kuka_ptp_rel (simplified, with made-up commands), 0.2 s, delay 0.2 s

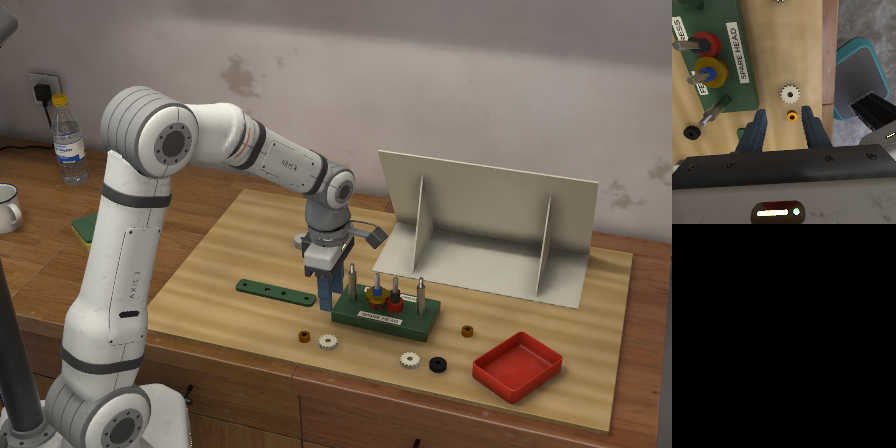R joints -35 16 114 0 49 -113, 436 259 116, 0 0 -100, -53 -85 0, 41. Torso joints 518. Base. Camera 230 -961 1077, 15 82 -55, 98 -19 -2

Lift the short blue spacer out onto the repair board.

PTP_REL {A1 0.31, A2 4.86, A3 -7.98, A4 0.00, A5 3.09, A6 -0.30}
GRIP(28.2)
